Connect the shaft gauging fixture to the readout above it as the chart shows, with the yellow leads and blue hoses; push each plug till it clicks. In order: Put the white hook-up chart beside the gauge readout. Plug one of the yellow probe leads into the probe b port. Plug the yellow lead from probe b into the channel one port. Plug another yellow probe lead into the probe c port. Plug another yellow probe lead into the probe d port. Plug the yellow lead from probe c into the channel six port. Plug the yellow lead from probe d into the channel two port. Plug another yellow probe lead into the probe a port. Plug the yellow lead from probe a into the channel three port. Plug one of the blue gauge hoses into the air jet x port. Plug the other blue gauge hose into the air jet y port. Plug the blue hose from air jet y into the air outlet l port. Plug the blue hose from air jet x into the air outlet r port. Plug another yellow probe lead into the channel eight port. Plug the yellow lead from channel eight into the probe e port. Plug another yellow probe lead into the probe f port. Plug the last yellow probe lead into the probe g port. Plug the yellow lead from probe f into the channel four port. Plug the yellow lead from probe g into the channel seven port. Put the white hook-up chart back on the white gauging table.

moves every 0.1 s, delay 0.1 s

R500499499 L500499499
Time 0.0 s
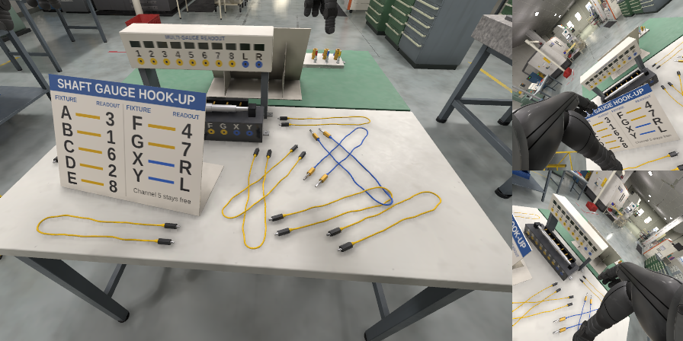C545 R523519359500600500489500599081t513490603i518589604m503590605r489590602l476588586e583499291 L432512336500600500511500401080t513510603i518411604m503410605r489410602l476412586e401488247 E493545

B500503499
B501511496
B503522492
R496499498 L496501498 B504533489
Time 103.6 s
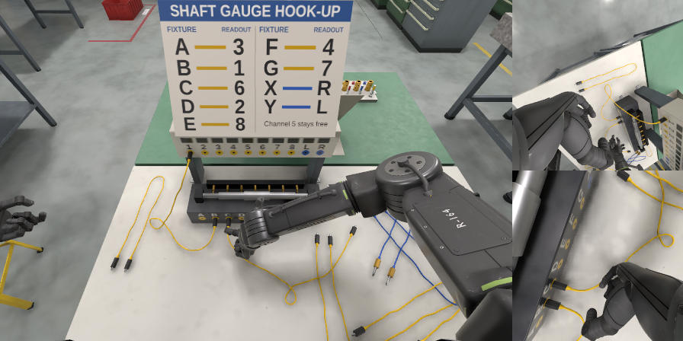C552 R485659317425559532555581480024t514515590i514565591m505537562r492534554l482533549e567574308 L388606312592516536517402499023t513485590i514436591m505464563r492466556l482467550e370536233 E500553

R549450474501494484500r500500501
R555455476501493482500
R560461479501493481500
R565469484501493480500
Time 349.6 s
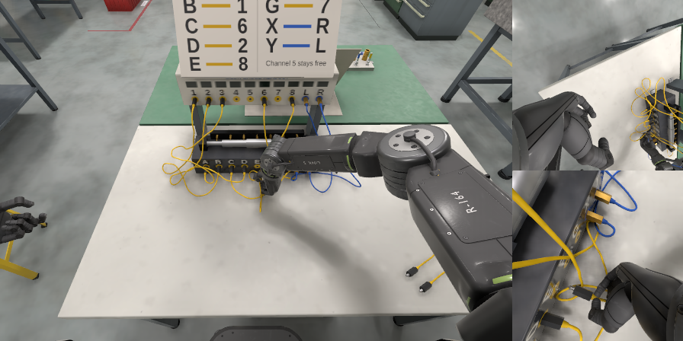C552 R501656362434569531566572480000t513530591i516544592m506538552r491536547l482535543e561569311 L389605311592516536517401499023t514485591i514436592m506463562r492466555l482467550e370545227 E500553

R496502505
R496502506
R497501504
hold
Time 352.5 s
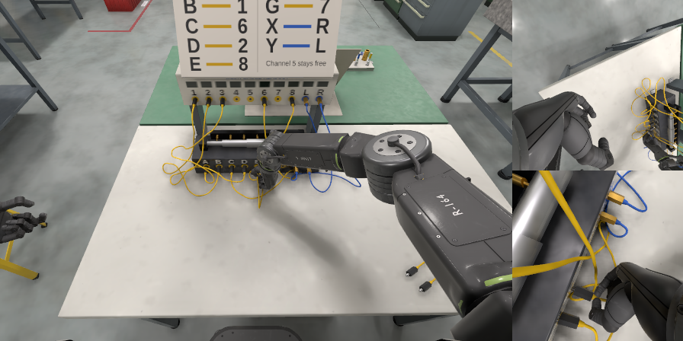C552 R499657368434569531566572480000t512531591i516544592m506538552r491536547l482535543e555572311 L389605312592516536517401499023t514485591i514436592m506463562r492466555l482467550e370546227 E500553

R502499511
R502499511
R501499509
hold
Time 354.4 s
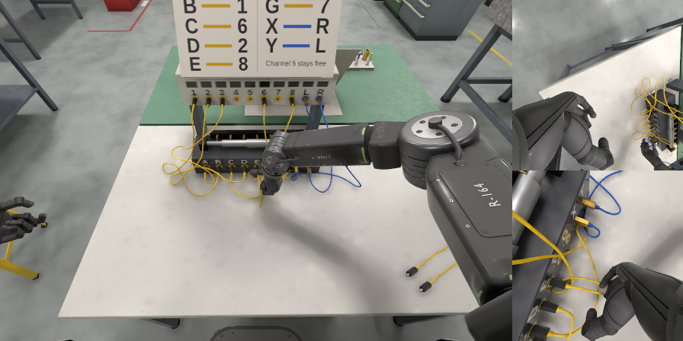C552 R501643356434567532562574474024t514514591i514565591m506537562r492534554l482533550e569560312 L389605312592516536517401499023t514485591i514436592m506463562r492466555l482467550e370545227 E500553

R489452470486514514500r500499501
R485460470485515516500
R485467472485515516500
R485472475485516516500
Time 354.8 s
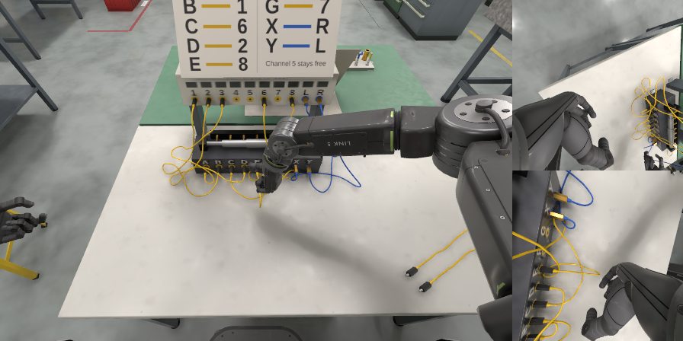C552 R497629347429561534545577454024t514515590i514565591m506537562r492534555l482532550e577555311 L389605312592516536517401499023t514485591i514436592m506463562r492466555l482467550e370546227 E500553

R487475478484516515500
R489477480484516515500
R492479483484516515500
R493480484484517514500
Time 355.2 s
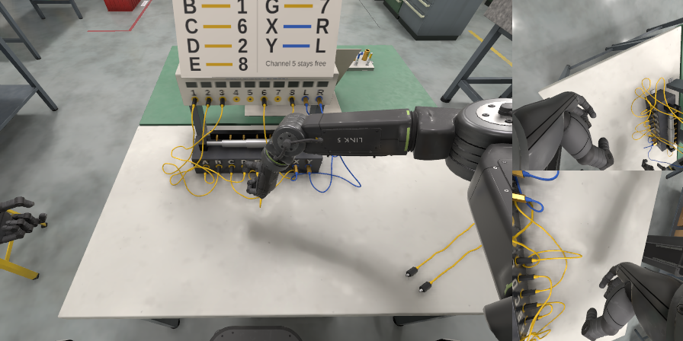C552 R493622340426556537523573435024t514515590i514565591m506537562r492533555l482532550e581555309 L389605312592516536517401499023t514485591i514436592m506463562r492466555l482467550e370545227 E500553

R496482487484517514500
R498483488484517513500
R501484491484517512500
R504486492483517512500
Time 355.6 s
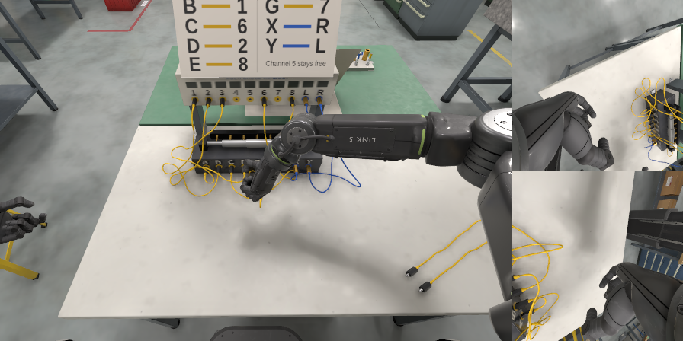C552 R491616337426552542499562422024t514515590i514565591m506537562r492533555l482532550e586557306 L389605312592516536517401499023t514485591i514436592m506463562r492466555l482467550e370546227 E500553

R506486493483517512500
R509488494483517511500
R510489495483516511500
R513491496482516510500
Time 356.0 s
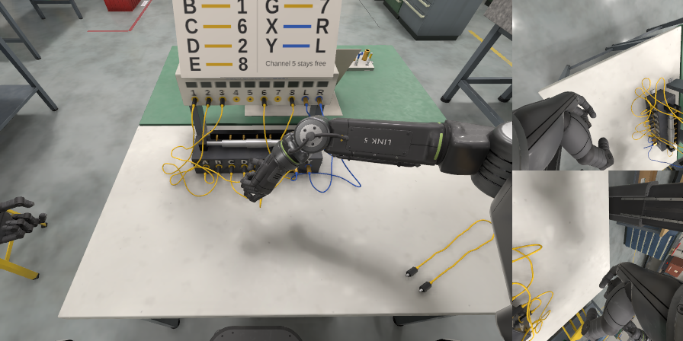C552 R493612336428552546477545414024t514515590i514565591m506537562r492533555l482532550e592560302 L389605312592516536517401499023t514485591i514436592m506463562r492466555l482467550e370546227 E500553

R515492498482517510500
R517493498482517509500
R519494498482517509500
R520496498482517509500
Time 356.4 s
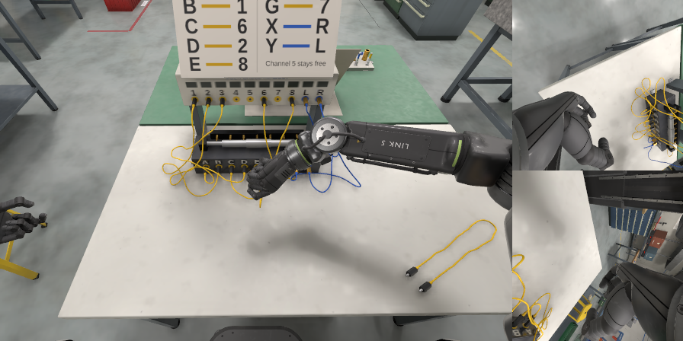C552 R498610335431554549457525413024t514515590i514565591m506537562r492533555l482532550e598562297 L389605312592516536517401499023t514485591i514436592m506463562r492466555l482467550e370546227 E500553

R523498499482517509500
R525499499482517508500
R526500499481517508500
R527500499481517508500
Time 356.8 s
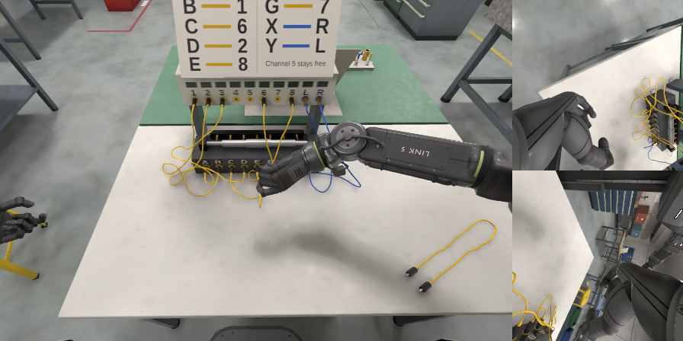C552 R505610335436558550440503420024t514515590i514565591m506537562r492533555l482532550e604564291 L389605312592516536517401499023t514485591i514436592m506463562r492466555l482467550e370546227 E500553

R529503498481517508500
R531504498481517507500
R533505497481517507500
R534506497481517506500
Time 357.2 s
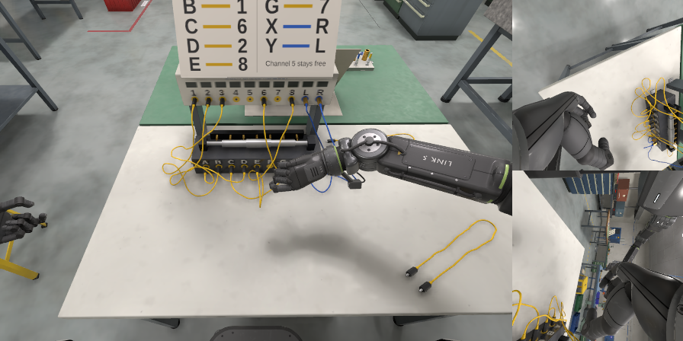C552 R514611335440563549427482434024t514515590i514565591m506537562r492533555l482532550e610566284 L389605312592516536517401499023t514485591i514436592m506463562r492466555l482467550e370546227 E500553

R536507495481517506500
R537508494481517506500
R538508493481517506500
R539509493481517506500
